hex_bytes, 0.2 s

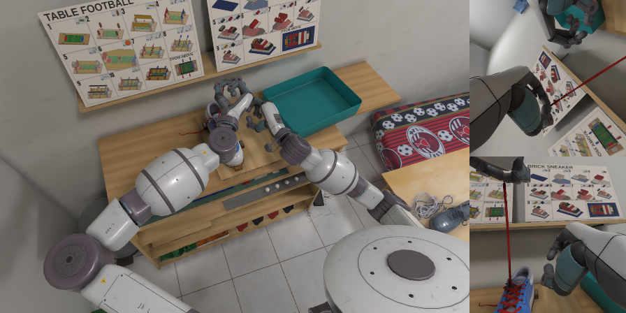R 50 866 756, -68 54 49, 8 -61 79, 1, tips 24 42 133, 27 74 135, 9 54 93. L -32 658 723, -43 -21 88, -88 -9 -46, 0, tips 25 -50 134, 29 -65 136, 9 -56 79. Base. Camera 1826, 0 84 54, 100 0 0

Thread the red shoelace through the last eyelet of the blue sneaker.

800800800800800800FC98008008008008008008008008007D5800803800800800FFF800800800800800800800800800800800800
